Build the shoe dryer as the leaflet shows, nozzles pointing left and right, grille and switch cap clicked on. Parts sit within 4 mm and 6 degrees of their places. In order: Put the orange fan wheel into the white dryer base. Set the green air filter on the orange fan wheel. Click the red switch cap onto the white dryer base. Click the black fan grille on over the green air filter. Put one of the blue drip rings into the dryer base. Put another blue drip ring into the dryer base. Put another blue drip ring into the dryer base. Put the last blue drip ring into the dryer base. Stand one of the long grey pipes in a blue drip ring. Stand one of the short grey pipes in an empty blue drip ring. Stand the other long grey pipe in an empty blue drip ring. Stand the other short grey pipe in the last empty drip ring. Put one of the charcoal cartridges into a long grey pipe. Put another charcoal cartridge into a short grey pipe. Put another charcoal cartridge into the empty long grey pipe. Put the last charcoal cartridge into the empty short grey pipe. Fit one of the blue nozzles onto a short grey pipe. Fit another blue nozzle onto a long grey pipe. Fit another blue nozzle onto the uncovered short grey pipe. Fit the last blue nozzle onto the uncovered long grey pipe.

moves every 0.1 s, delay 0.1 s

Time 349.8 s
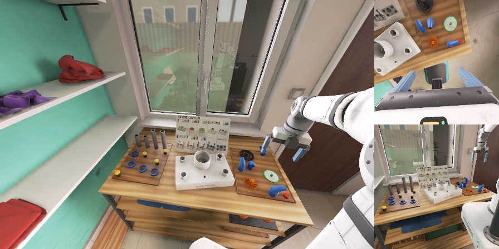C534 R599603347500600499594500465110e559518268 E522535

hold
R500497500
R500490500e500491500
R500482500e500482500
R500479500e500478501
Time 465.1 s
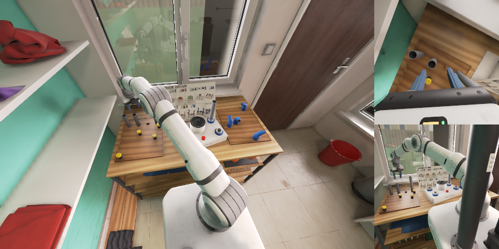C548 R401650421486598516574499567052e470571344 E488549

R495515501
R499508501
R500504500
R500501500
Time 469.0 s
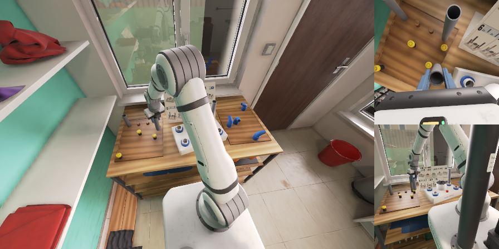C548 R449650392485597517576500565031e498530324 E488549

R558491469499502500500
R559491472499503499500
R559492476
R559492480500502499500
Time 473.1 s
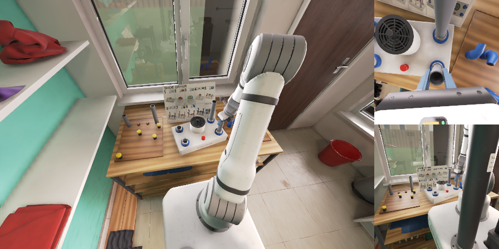C548 R555655395488597519584500555031e545526326 E488549

R500504500
R500503500
hold
R500501500
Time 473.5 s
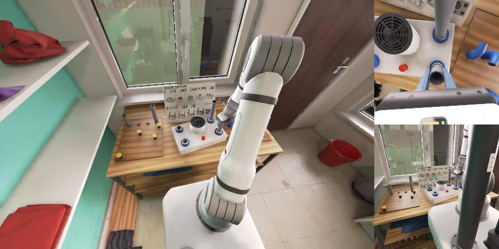C548 R555657395488597519584500555031e546527327 E488549

hold
hold
R500501500500500500513
hold
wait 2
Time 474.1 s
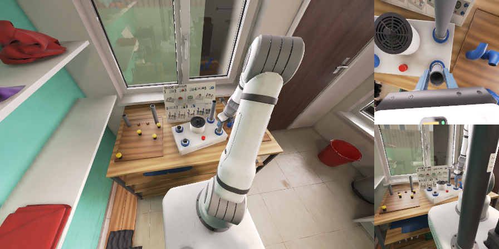C548 R555657395487597519584500555041e546527327 E488549

R500497500
R500490500
R500481500
R500474499
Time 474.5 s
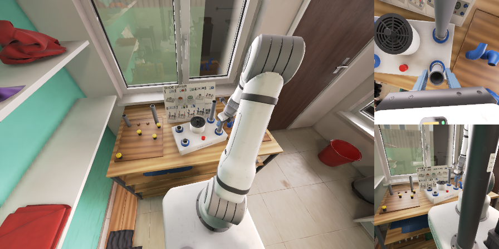C548 R555656395487597519584500555044e546526326 E488549

R497473500
R489479503
R476487507500500500508
R462492511499500499500
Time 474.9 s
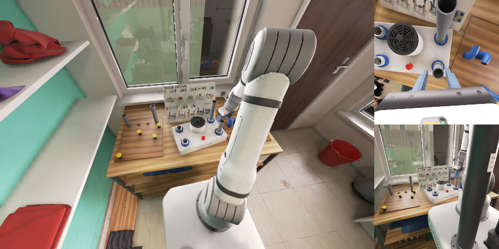C548 R552645395488597519584500555044e543522320 E488549

R451493514498500499500
R445495516498500499500
R443497517498500499500
R442497517497500499500
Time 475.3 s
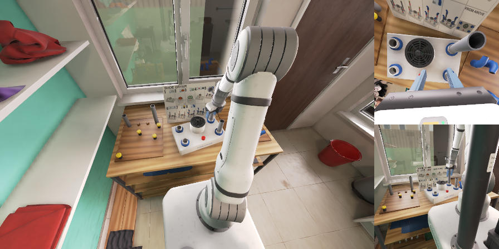C548 R533642400490598517584500555052e535522321 E488549

R441498516497500499500
R441499517497500499500
R441499517497500499500
R440499517496500498500
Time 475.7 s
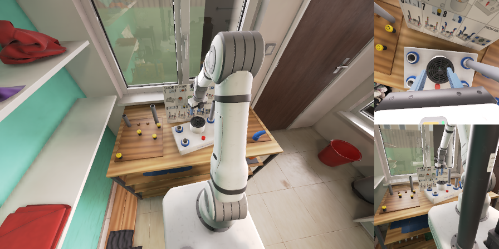C548 R508642407492599513584500555052e524526327 E488549

R439499517496500498500
R439499518497500499500
R439499518497500499500
R439499517497500499500
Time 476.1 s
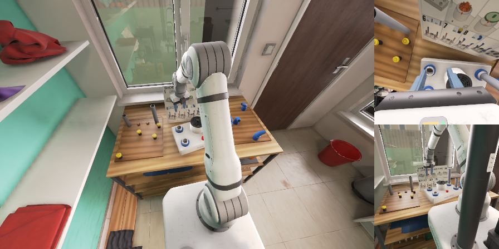C548 R482641413496600507584500554052e511533334 E488549

R438499517497500499500
R438499518497500499500
R441499517498500499500
R447500515498500499500
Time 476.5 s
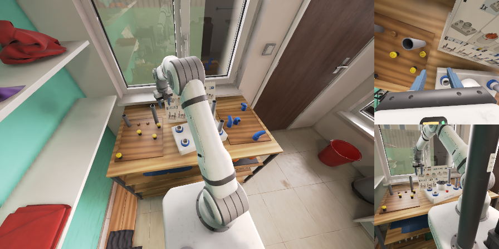C548 R455641420498600502584500554052e496546342 E488549

R458500512
R472500509499500500500
R483500505
R491500502
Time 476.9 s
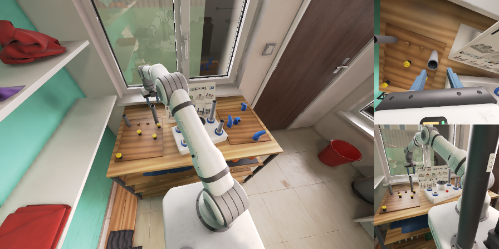C548 R438641425500600500584500554052e486560348 E488549

R496499501
hold
R500500500
hold
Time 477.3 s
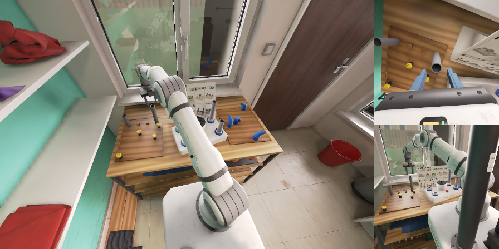C548 R435641426500600500584500554052e484562349 E488549

hold
R501510500
R501521501
R501530501
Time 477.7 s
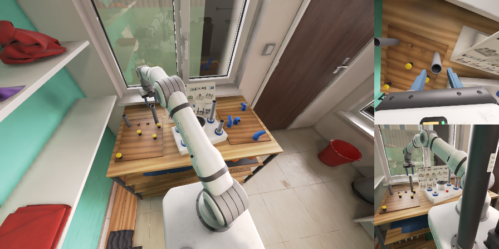C548 R435644426500600500584500554052e484562349 E488549

R500530501
R500523499
R500513499
R500505500
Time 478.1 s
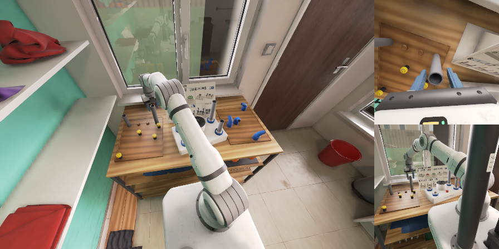C548 R435655426500600500584500554052e483567351 E488549

hold
hold
R500499500500500500467
hold
hold
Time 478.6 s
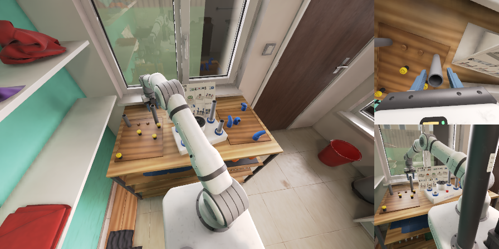C548 R435656426500600500584500554050e483567351 E488549

hold
hold
hold
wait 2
R500492499
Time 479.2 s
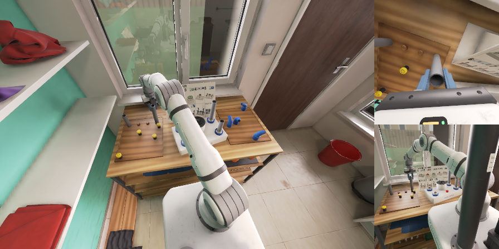C548 R435656426500600500584500554031e483567351 E488549

R500483499
R501471499
R503464498
R512463492500501500500
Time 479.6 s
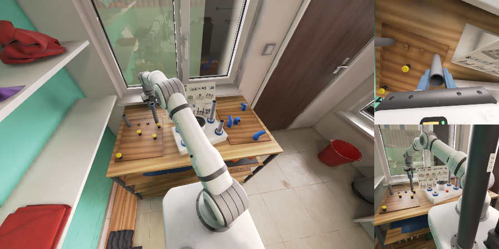C548 R435649426500600500584500554031e483564350 E488549

R523467486500502500500
R537471478500504500500
R547476472500506500500
R552480467500507499500
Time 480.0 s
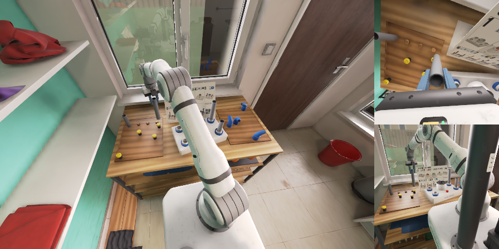C548 R444635421500600500586500552031e491550343 E488549

R554484466499507499500
R554487466499507500500
R554490468499507500500
R546494472500505499500
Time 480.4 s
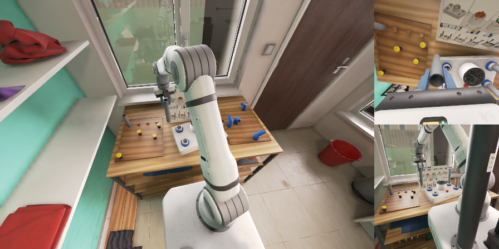C548 R467628407499600500591500543031e505532330 E488549

R536499478500504499500
R521506487
R510510494
R503509499
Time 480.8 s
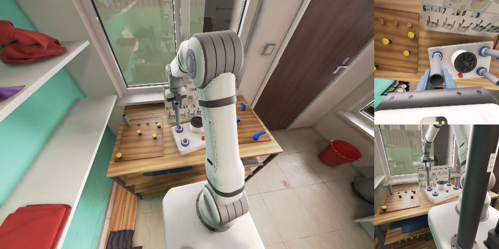C548 R482627399500600501593500537031e513524321 E488549

R500506500
R500504500
hold
R500501500
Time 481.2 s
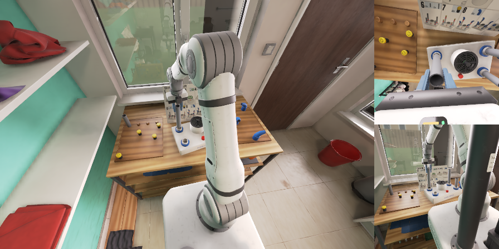C548 R483630398500600500593500537031e513525322 E488549

hold
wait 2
R500501500
R501503499
R501505499
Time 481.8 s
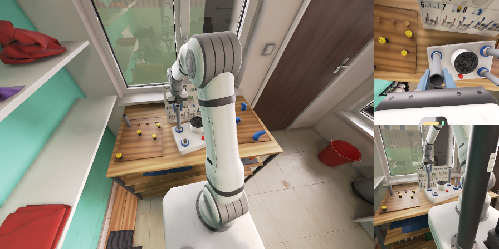C548 R483631398500600500593500537031e513525322 E488549

R501505499
R500505499
R500505500
R500505500
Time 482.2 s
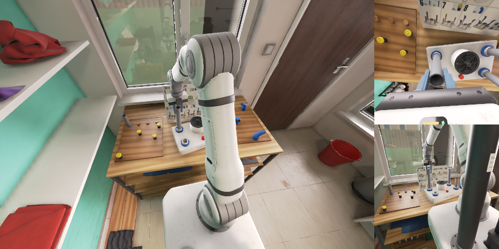C548 R484633398500600500593500537031e513525323 E488549

R500505500
R500505499
R500506499
R500506500
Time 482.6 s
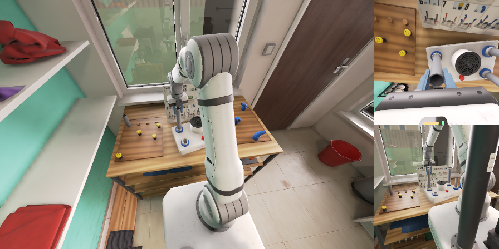C548 R484636398500600500593500537031e512526324 E488549

R500506500
R500505500
R500505500
R500505500
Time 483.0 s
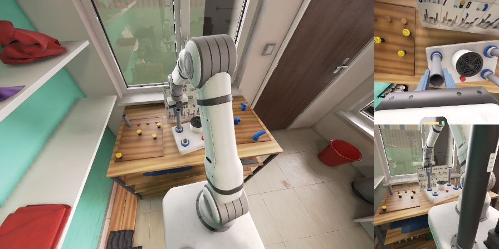C548 R484638398500600500593500537031e512527325 E488549

R500504500
R500502500
R500501500
R500501499
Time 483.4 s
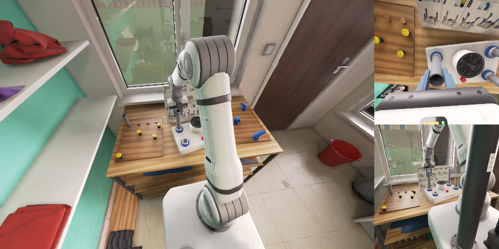C548 R484640398500600500593500537031e511527326 E488549

hold
hold
hold
R500501500499500500513
hold
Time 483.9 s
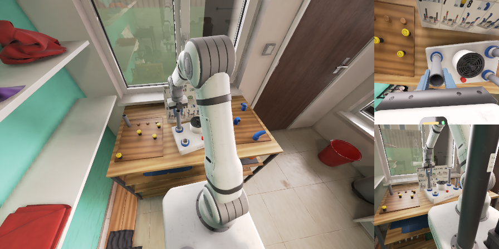C548 R484640398500600501593500537031e511527326 E488549

hold
hold
R501497500
R501490500
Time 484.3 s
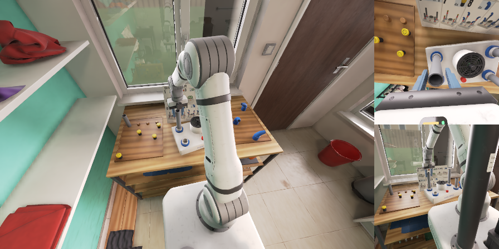C548 R484641398500600500593500537044e511527326 E488549

R500482500
R500474499
R496472500
R488477503
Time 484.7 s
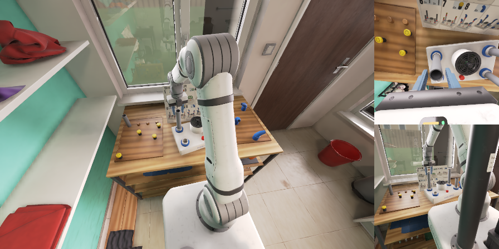C548 R484634397500600500593500537044e513525323 E488549

R475486506501499500508
R460493509503496501500
R450496511504493502500
R445498512505491502500
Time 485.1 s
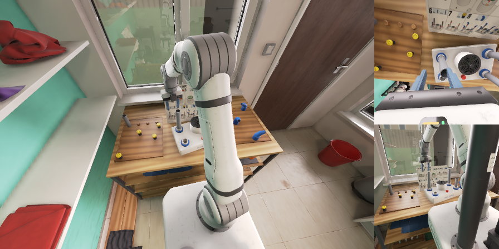C548 R474627400500600502592500539052e509526322 E488549

R443501513505490503500
R443504513506489504500
R444507513506488504500
R445510513507488504500
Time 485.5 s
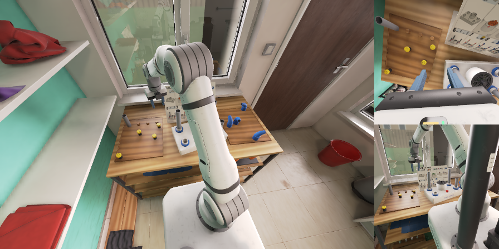C548 R450627404495599509585500552052e499532326 E488549

R446513513507488505500
R447516512506488506500
R448518512506487506500
R449521512506487506500
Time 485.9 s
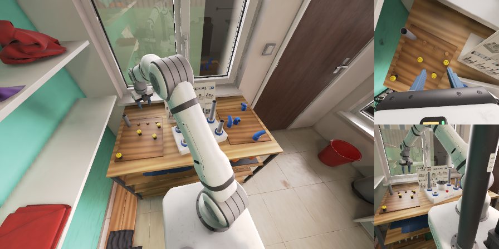C548 R426632409486598516575500566052e488540331 E488549

R449524511506488506500
R450526511505489506500
R450527511505489506500
R451528511505489506500
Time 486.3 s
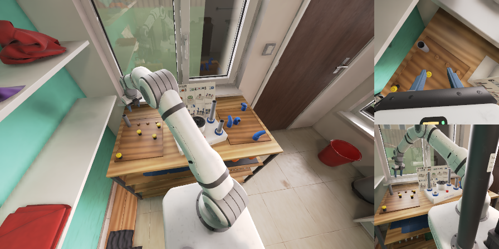C548 R407641412477595519563500577052e477553336 E488549

R453528510504490506500
R458525509503492505500
R467520508502494504500
R478513505
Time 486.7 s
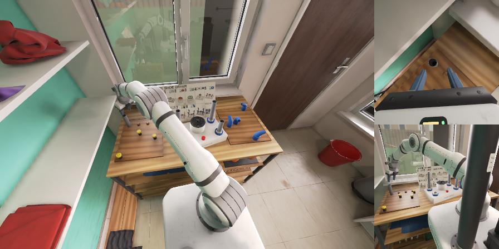C548 R387653416467592520551500586052e467571341 E488549

R488507503501498501500
R494503502
R497502501
R499501501500500501500
